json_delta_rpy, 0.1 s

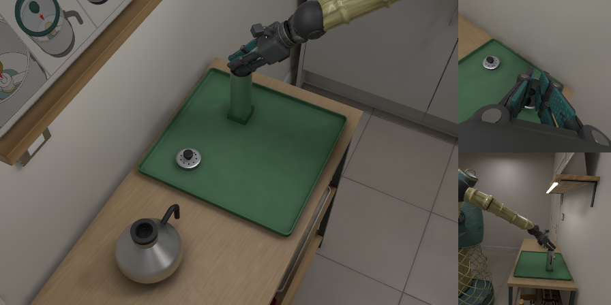R 967 -178 205, 63 36 -69, 50 -87 0, 13. Camera 382 655 1223, 35 -47 -81, -81 -59 -1

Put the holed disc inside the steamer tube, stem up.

{"arm": {"grip": 0.20}}
